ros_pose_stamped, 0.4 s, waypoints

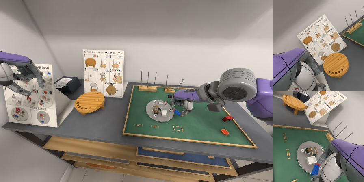R 455 -189 92, -2 0 -100, 80 59 -2, 17, tips 15 24 124, 15 67 125, 6 45 62, -10 43 56. L 421 332 250, 1 0 -100, -99 15 0, 16, tips 15 -25 124, 15 -69 126, 7 -44 74, -10 -40 66. Base. Head 0 39. Camera 186 0 427, 78 0 -63, 0 -100 0
right_pose: {position: {x: 0.4547, y: -0.1895, z: 0.0915}, orientation: {x: -0.451, y: -0.892, z: 0.006, w: 0.008}}
right_gripper: {position: 0.0172}
right_thumb: {thumb_x: 0.0149, thumb_y: 0.0241, thumb_z: 0.1241}
right_index: {index_x: 0.0147, index_y: 0.0674, index_z: 0.1249}
right_middle: {middle_x: 0.0065, middle_y: 0.0452, middle_z: 0.0624}
right_ring: {ring_x: -0.0099, ring_y: 0.0427, ring_z: 0.0555}
left_pose: {position: {x: 0.4212, y: 0.3320, z: 0.2499}, orientation: {x: -0.652, y: 0.758, z: -0.001, w: 0.003}}
left_gripper: {position: 0.0165}
left_thumb: {thumb_x: 0.0150, thumb_y: -0.0246, thumb_z: 0.1244}
left_index: {index_x: 0.0151, index_y: -0.0686, index_z: 0.1256}
left_middle: {middle_x: 0.0067, middle_y: -0.0436, middle_z: 0.0736}
left_ring: {ring_x: -0.0099, ring_y: -0.0401, ring_z: 0.0661}
base: {forward: 0.0000, left: 0.0000, turn_left: 0.000}
head: {pan: -0.001, tilt: 0.681}

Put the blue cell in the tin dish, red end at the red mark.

right_pose: {position: {x: 0.4837, y: -0.1812, z: 0.0920}, orientation: {x: -0.690, y: -0.724, z: 0.009, w: 0.010}}
right_gripper: {position: 0.0021}
right_thumb: {thumb_x: 0.0154, thumb_y: 0.0354, thumb_z: 0.1218}
right_index: {index_x: 0.0164, index_y: 0.0563, index_z: 0.1222}
right_middle: {middle_x: 0.0065, middle_y: 0.0444, middle_z: 0.0630}
right_ring: {ring_x: -0.0099, ring_y: 0.0424, ring_z: 0.0558}
left_pose: {position: {x: 0.4213, y: 0.3321, z: 0.2500}, orientation: {x: -0.652, y: 0.758, z: -0.001, w: 0.003}}
left_thumb: {thumb_x: 0.0152, thumb_y: -0.0247, thumb_z: 0.1246}
left_index: {index_x: 0.0151, index_y: -0.0684, index_z: 0.1256}
left_middle: {middle_x: 0.0066, middle_y: -0.0436, middle_z: 0.0733}
left_ring: {ring_x: -0.0099, ring_y: -0.0401, ring_z: 0.0662}
base: {forward: 0.0000, left: -0.0001, turn_left: 0.000}
head: {pan: 0.001, tilt: 0.681}
